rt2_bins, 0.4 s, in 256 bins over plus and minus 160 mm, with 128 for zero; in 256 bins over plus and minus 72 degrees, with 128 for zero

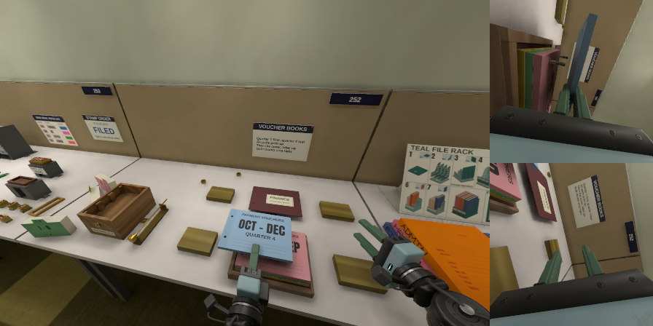R 565 -247 929, 93 33 -15, 16 -1 99, 40. L 468 45 885, 100 0 -1, 1 0 100, 9. Base. Head 12 31. Camera 202 19 1335, 84 18 -52, 21 -98 0

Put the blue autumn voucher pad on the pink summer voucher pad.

0 128 128 128 128 128 128 163 117 95 123 128 128 128 254 128 128 128 128 128
